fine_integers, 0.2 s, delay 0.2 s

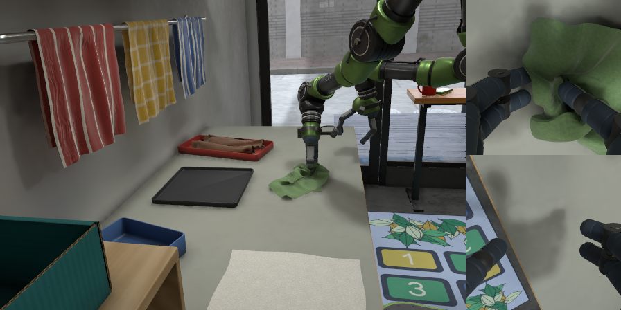R 359 -303 80, 37 0 -93, 93 1 37, 65, tips 0 -42 145, 12 41 147, -12 41 147. L 458 -104 25, 0 -3 -100, -18 98 -3, 23, tips 0 22 145, 12 -18 146, -12 -18 146. Base. Camera 161 1120 515, 40 -85 -33, -91 -40 -6
35884,-30335,7956,20073,20191,3928,6542,0,-4193,14542,1152,4062,14651,-1152,4057,14661,45783,-10378,2538,-2869,31263,-517,2303,0,2200,14519,1152,-1797,14628,-1151,-1830,14620,0,0,0

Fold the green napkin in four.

35888,-30328,7950,20068,20189,3919,6571,0,-4173,14544,1152,4069,14654,-1152,4094,14663,45989,-11071,2539,-2871,31263,-513,3620,0,2737,14518,1152,-2591,14620,-1152,-2624,14627,0,-9,-1
